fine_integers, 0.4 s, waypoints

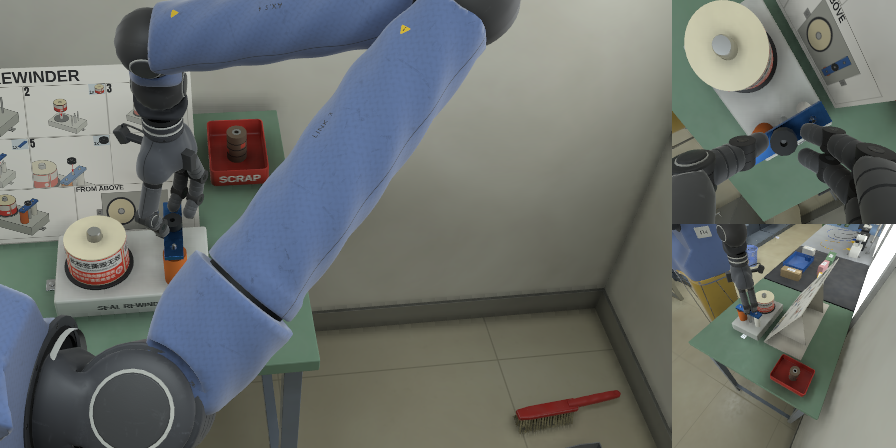R 559 -127 150, 0 -1 -100, 94 -33 0, 33, tips 0 -29 177, 15 27 178, -15 27 178. Camera -440 -446 1203, 70 4 -71, 12 -99 7
55862,-12730,14974,25606,18091,-15,3334,0,-2860,17662,1517,2737,17786,-1517,2710,17766

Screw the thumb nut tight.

55862,-12723,14955,24885,19091,-14,3162,0,-2605,17663,1517,2542,17783,-1517,2515,17763
